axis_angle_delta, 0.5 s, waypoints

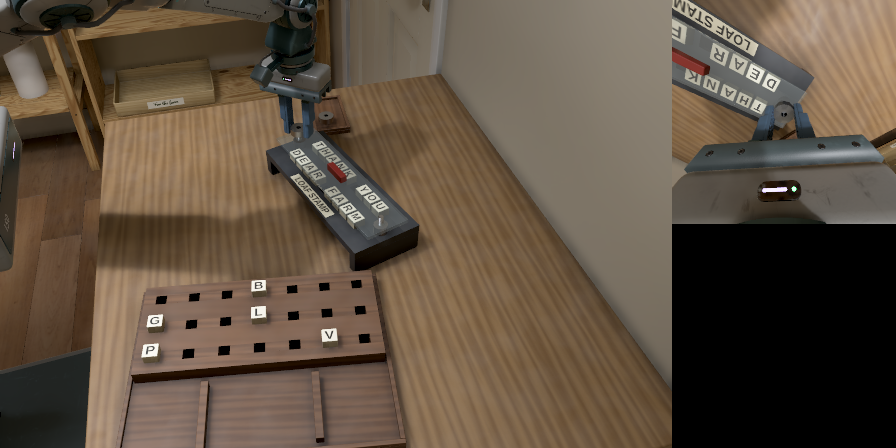R 654 -5 85, 0 0 -100, -73 68 0, 27. Camera 448 -896 697, 21 70 -68, 95 -31 -2

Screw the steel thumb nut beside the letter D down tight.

position: 0.0 -0.1 0.0; rotation: -0.15 0.97 0.17 0.3; gripper: 3.8
